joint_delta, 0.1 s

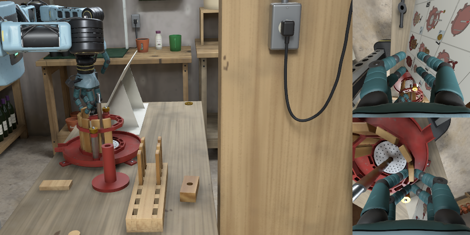R joints 89 6 -104 105 87 -74 -39, 319 68 152, -3 4 -100, -74 67 5, 4, tips 19 -10 131, 19 10 131, -19 5 130, -19 -5 130. L joints 118 88 -119 128 90 -89 -141, 362 339 231, 0 0 -100, 100 -1 0, 21, tips 18 19 131, 19 -18 131, -19 -19 131, -19 19 131. Torso joints 747. Base. Camera 387 -1365 596, 16 93 -33, 98 -18 -3

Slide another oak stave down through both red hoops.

R492498491496489508500496t500514493i500476487m500483490r500517490 L500500500500500500500501t500500500i500500500m500500500r500501500 B500500500
